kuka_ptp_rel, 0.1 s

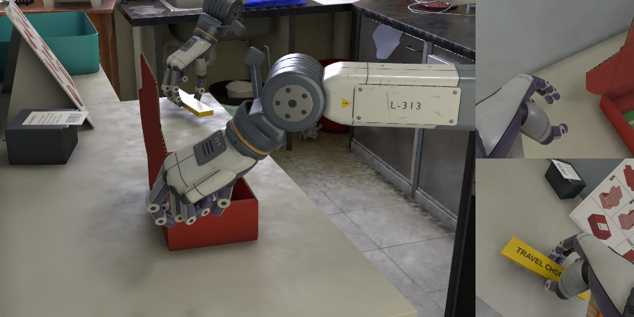R joints 40 80 -84 97 48 -13 32, 441 -442 817, 0 1 -100, 97 24 0, 31, tips 15 24 124, 24 70 126, 6 70 125, -10 40 61, -21 39 56. L joints 26 52 -35 94 59 -48 29, 580 277 905, -2 -37 -93, -100 3 1, 46, tips 14 -17 124, 24 -77 125, 6 -78 125, -10 -40 66, -22 -39 59. Torso joints 788. Base. Camera 733 1047 1311, -24 -89 -39, -96 27 0

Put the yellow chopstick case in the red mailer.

R: PTP_REL {A1 0.61, A2 1.30, A3 1.32, A4 2.96, A5 -0.37, A6 -2.58, A7 1.29}
R: GRIP(16.4)
R: SET_little({little_x -0.7, little_y 0.0, little_z -1.2})
L: PTP_REL {A1 0.14, A2 -0.15, A3 -0.07, A4 -0.20, A5 -0.02, A6 -0.08, A7 -0.07}
L: GRIP(45.2)
